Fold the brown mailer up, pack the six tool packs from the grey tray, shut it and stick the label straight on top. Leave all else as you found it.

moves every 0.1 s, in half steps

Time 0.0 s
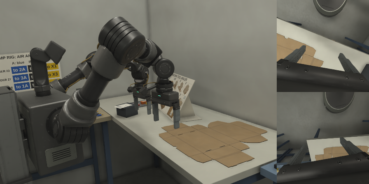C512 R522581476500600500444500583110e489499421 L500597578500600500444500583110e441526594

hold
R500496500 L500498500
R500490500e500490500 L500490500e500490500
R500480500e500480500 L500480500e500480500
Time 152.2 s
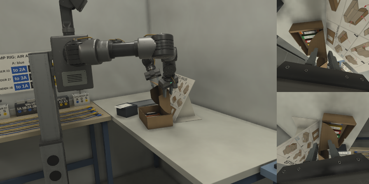C512 R539584613498585552413525457034e526508519 L527584669520586452597475496034e457508725

R483522496 L482524497e492508509
R472528494 L472530494
R465530495 L467532491
R461536493 L461536490
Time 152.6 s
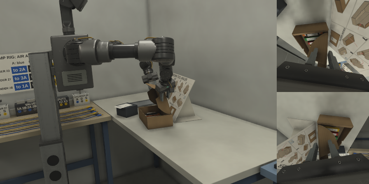C512 R533590612499585552413525457034e526512517 L521590668520586452597475496035e454511727

R461538493500500500506 L461538490499500498506
R464544494e498524494 L464542491
R465548495500500500515 L467548491498500501516
R469550497 L471550490
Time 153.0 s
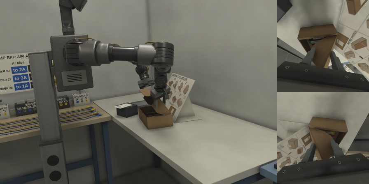C512 R526599611499585552413525457051e525517516 L514599666520585451597475496051e450517730

R472548497 L474548490
R482530500 L484530493
R492512499 L493512498
L497502500
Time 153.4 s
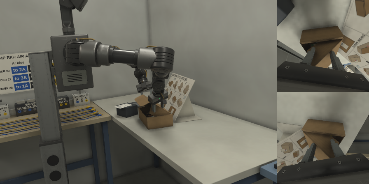C512 R523604610499585552413525457051e525522516 L511604666520585452597475496051e449521731

hold
hold
hold
R502484483493510501519
R502466467483518501500
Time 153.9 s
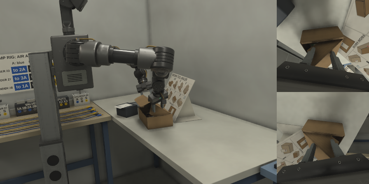C512 R523604609500586550412524458050e525521516 L511604666520585451597475496051e449521731

R488448473476524502500
R473440489474526503500
R466436499473528502500e508420579
R465442508471526503500e502418594
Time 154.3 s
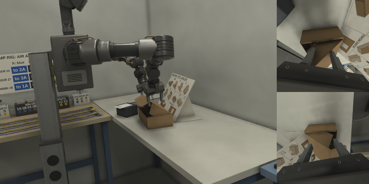C512 R519592605506594534406517471069e526507525 L511604666520585452597475496051e449521731

R466454531468520505500
R466468556468512511500
R471484581467506514500
R472500595470502517500e457474659
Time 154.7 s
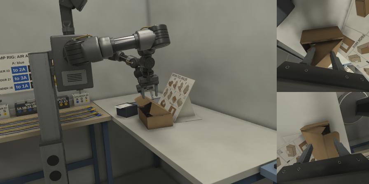C512 R512585616502599512402505479069e523497552 L511604666520585452597475496051e449521731

R476522584477502513500e454490636
R482542564484500508500e458514607
R490552532491500505500
R499550508497500500490 L499498498
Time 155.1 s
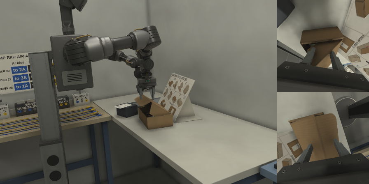C512 R508593630495600499402494479069e515499574 L511604666520585451597475496051e449521731

R503534497502500490500 L498486510
R503518497504500483500 L495474525501500502525
R502510499505500478500 L489470550
R500510500505500478500 L483474571
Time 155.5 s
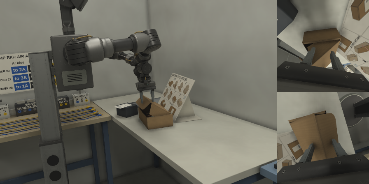C512 R509598630505600501402505479060e515501575 L510600671520585452597475496051e446518733

R506514501506500472500 L485478590505494503500e465466526
R513518503506500469500 L488478603513490510500
R518522503503500479500 L492478607519486513500
R521524503 L492480607521484516500
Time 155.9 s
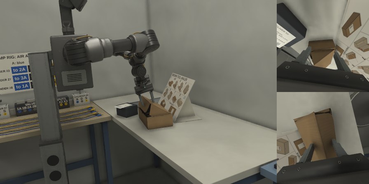C512 R510601630522597505405523480060e514503578 L507596691518590460598480500076e439511738

R514528501503500487500 L492480607523484515500
R502532499505500478500 L494478609524484517500
R489532496506500472500 L492478607524484517500
R485530497506500472515e475522542 L491478609524484517500
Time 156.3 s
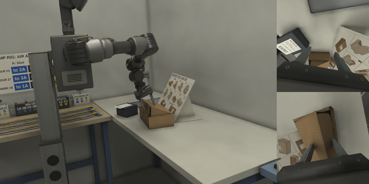C512 R511606630535593507409536481060e511507582 L505591714511596476599491510076e439504738

R485520497502500490500 L490480604523484515500
R486510499499500511500 L491480593520486515500
R490506498497500521500 L494484575517488512500
R489510496496500524500 L499488552513492510500
